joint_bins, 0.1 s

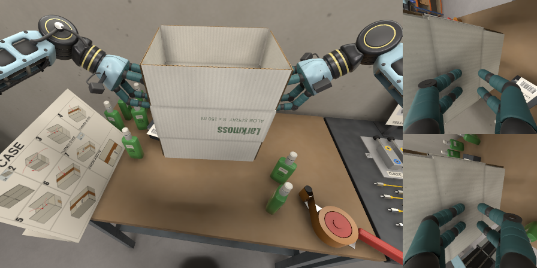R joints 68 55 -49 86 118 -84 123, 525 -187 347, 4 77 -64, -3 -64 -77, 21, tips 19 -16 129, 19 21 131, -19 21 131, -19 -16 129. L joints 98 51 -93 80 -40 73 111, 538 137 345, -3 -76 -65, 2 65 -76, 27, tips 18 22 131, 19 -22 131, -19 -22 131, -19 22 131. Torso joints 810. Base. Head 0 49. Camera 134 0 647, 66 0 -75, 0 -100 0

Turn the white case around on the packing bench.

123 124 126 118 128 124 112 59 128 128 128 128 128 128 128 128 128 128 128 128 123 136 124 146 121 111 135 83 128 128 128 128 128 128 128 128 128 128 128 128 128 128 128 128 128 128
